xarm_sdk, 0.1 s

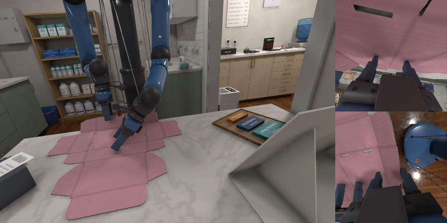R 358 -115 60, 7 0 -100, -100 0 -7, 51. L 529 -66 21, 1 -68 -73, 100 1 0, 66. Base. Camera 1106 72 378, -91 11 -41, 16 98 -8
right.set_servo_cartesian([358.5, -115.1, 59.9, -175.8, -0.3, -89.8])
right.set_gripper_position(462)
left.set_servo_cartesian([529.2, -66.3, 21.0, 179.7, 42.7, 90.3])
left.set_gripper_position(594)
base.move(0.0, 0.0, 0.0)

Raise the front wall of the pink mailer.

right.set_servo_cartesian([382.4, -114.1, 74.7, -175.1, -0.1, -90.1])
right.set_gripper_position(452)
left.set_servo_cartesian([525.9, -66.4, 10.9, 180.1, 42.0, 90.1])
left.set_gripper_position(597)
base.move(0.1, 0.1, 0.0)
